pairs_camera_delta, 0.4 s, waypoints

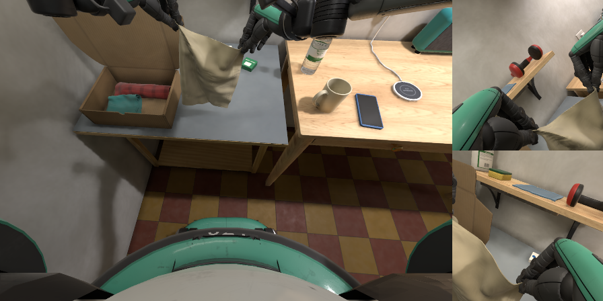R 47 -269 448, -44 25 86, -16 -97 19, 0, tips 14 45 125, 22 51 126, 4 50 127, -13 47 122, -28 49 110. L -117 -292 391, 26 3 97, -51 85 12, 0, tips 15 -42 126, 22 -52 126, 6 -47 126, -13 -47 122, -27 -49 110. Base. Head 0 55. Camera 543, 0 -45 -89

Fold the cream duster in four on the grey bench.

R: position x=+5 y=-1 z=-11 rotation rx=+3.3 ry=+8.2 rz=-2.2 thumb thumb_x=+4 thumb_y=+31 thumb_z=-14 index index_x=-2 index_y=-19 index_z=-8 middle middle_x=+1 middle_y=-11 middle_z=-5 ring ring_x=+0 ring_y=+0 ring_z=+0 little little_x=+0 little_y=+0 little_z=+0 | L: position x=-5 y=+8 z=+11 rotation rx=-1.8 ry=-8.1 rz=-8.3 thumb thumb_x=+4 thumb_y=-34 thumb_z=-16 index index_x=-4 index_y=+21 index_z=-9 middle middle_x=-1 middle_y=+8 middle_z=-5 ring ring_x=+0 ring_y=+0 ring_z=+0 little little_x=+0 little_y=+0 little_z=+0 | base forward=+0 left=+0 turn_left=+0.0
